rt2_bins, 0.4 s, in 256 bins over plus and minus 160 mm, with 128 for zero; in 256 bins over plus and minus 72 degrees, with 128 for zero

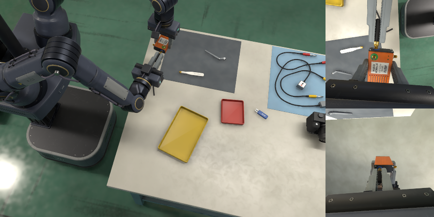R 556 76 178, 20 98 0, -97 20 -10, 9. L 558 140 181, 0 -1 -100, -98 20 0, 49. Camera 714 -572 1133, -9 41 -91, 97 24 1

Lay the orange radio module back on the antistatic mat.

0 128 129 128 128 127 128 212 128 128 128 128 128 128 164
